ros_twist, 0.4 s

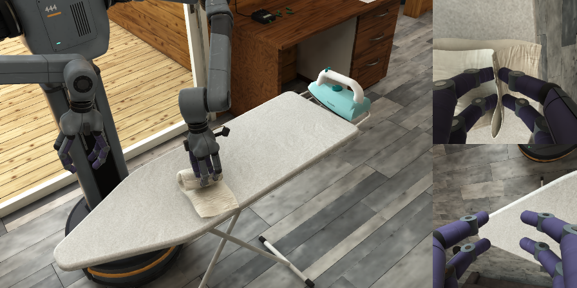R 495 -187 1074, -3 -26 -96, 10 96 -26, 44, tips 22 -31 176, 22 32 176, -22 32 176, -22 -32 176. L 694 114 954, 18 -4 -98, 96 -21 18, 0, tips 22 -2 174, 22 -21 175, -22 -15 175, -22 4 175. Camera 1505 -376 1865, -65 42 -63, 60 80 -8

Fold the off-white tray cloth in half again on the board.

right_twist: {linear: {x: 0.000, y: 0.000, z: 0.000}, angular: {x: 0.00, y: 0.00, z: 0.00}}
right_gripper: {position: 0.044}
right_thumb: {thumb_x: 0.000, thumb_y: 0.000, thumb_z: 0.000}
right_index: {index_x: 0.000, index_y: 0.000, index_z: 0.000}
right_middle: {middle_x: 0.000, middle_y: 0.000, middle_z: 0.000}
right_ring: {ring_x: 0.000, ring_y: 0.000, ring_z: 0.000}
left_twist: {linear: {x: 0.062, y: -0.006, z: -0.044}, angular: {x: 0.01, y: 0.04, z: -0.02}}
left_gripper: {position: 0.000}
left_thumb: {thumb_x: 0.000, thumb_y: 0.000, thumb_z: 0.000}
left_index: {index_x: 0.000, index_y: 0.000, index_z: 0.000}
left_middle: {middle_x: 0.000, middle_y: 0.000, middle_z: 0.000}
left_ring: {ring_x: 0.000, ring_y: 0.000, ring_z: 0.000}
